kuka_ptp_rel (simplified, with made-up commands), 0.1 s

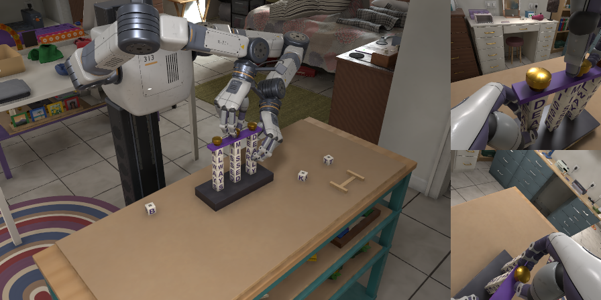R joints 122 -1 -113 90 109 -104 156, 479 -3 1016, 1 -1 -100, 22 -98 1, 22, tips 13 27 125, 24 64 125, 7 64 125, -10 42 56, -22 41 51. L joints 75 58 -90 124 57 -34 79, 481 66 907, -13 -63 -77, -98 21 0, 19, tips 15 -30 125, 24 -65 126, 6 -63 125, -10 -43 56, -22 -42 51. Torso joints 633. Base. Camera 1189 -668 1564, -63 56 -53, 67 74 -1

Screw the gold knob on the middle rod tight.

R: PTP_REL {A1 0.53, A2 2.51, A3 0.82, A4 4.80, A5 -5.35, A6 3.42, A7 -6.86}
R: GRIP(30.0)
R: SET_thumb({thumb_x 0.3, thumb_y -2.0, thumb_z 0.1})
R: SET_index({index_x 0.4, index_y 2.7, index_z 0.0})
R: SET_middle({middle_x 0.1, middle_y 2.6, middle_z 0.0})
R: SET_ring({ring_x 0.0, ring_y -0.9, ring_z 1.1})
L: PTP_REL {A1 0.04, A2 -0.16, A3 -0.01, A4 -0.16, A5 0.09, A6 -0.06, A7 -0.03}
L: GRIP(4.1)
